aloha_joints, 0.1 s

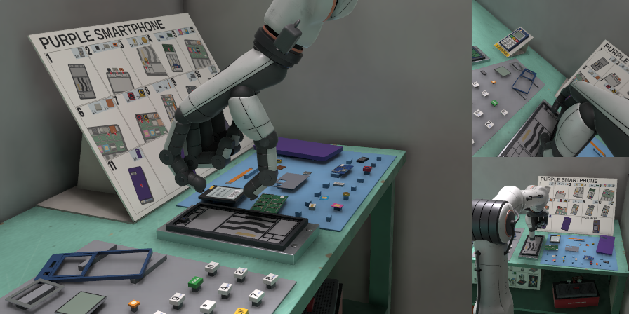R joints 2 6 104 5 44 -34, 647 40 825, -5 4 -100, 98 20 -4, 32, tips 22 27 166, 23 100 158, 8 62 106, -14 57 94, -30 56 84. Torso joints 254. Base. Camera 281 654 1098, 47 -83 -30, -88 -47 -5
[0.038, 0.098, 1.820, 0.090, 0.764, -0.601, 0.24, 0.022, 0.027, 0.166, 0.023, 0.100, 0.158, 0.008, 0.062, 0.106, -0.014, 0.057, 0.094, -0.030, 0.056, 0.084, 0.254, 0.000, 0.000, 0.000]

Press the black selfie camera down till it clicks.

[0.043, 0.110, 1.808, 0.113, 0.764, -0.616, 0.19, 0.023, 0.032, 0.158, 0.024, 0.090, 0.157, 0.008, 0.062, 0.106, -0.014, 0.057, 0.094, -0.030, 0.056, 0.084, 0.254, 0.000, 0.000, 0.000]
